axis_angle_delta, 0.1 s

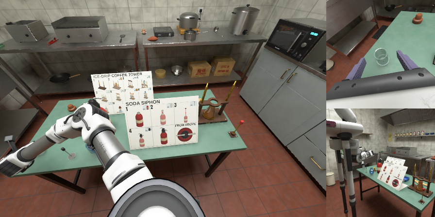R 631 645 879, 65 54 -54, 64 -77 1, 88. Base. Head -7 46. Camera 250 -10 1474, 69 -8 -72, -12 -99 0

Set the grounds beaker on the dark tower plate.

position: 0.4 0.3 -1.0
head: -0.1 0.0
